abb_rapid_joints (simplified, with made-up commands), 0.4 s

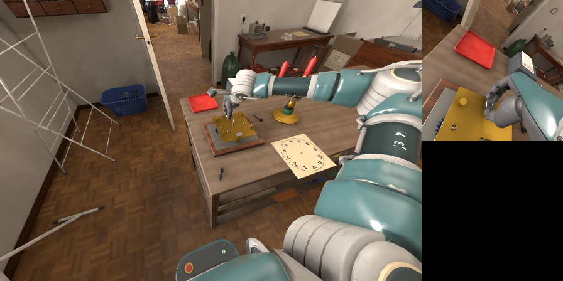R joints 114 61 -123 107 -117 58 -112, 580 -278 930, -1 0 -100, 97 -22 -1, 17, tips 14 30 124, 24 61 126, 7 64 125, -10 43 56, -22 41 51. Torso joints 637. Base. Head -20 50. Camera 126 -32 1354, 60 -22 -77, -34 -94 0
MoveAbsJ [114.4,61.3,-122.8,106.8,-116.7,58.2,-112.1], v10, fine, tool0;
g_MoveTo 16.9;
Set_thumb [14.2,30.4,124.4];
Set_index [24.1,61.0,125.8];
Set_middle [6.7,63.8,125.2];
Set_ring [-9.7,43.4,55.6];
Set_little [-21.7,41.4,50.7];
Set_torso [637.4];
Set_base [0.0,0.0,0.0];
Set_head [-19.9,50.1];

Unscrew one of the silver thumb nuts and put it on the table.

MoveAbsJ [114.0,64.8,-121.9,104.0,-106.4,47.7,-138.4], v40, fine, tool0;
g_MoveTo 16.5;
Set_thumb [14.2,30.2,124.1];
Set_index [24.1,61.9,125.9];
Set_middle [6.9,64.7,125.2];
Set_ring [-9.9,42.8,55.7];
Set_little [-20.9,40.6,51.6];
Set_base [-0.1,0.0,0.0];
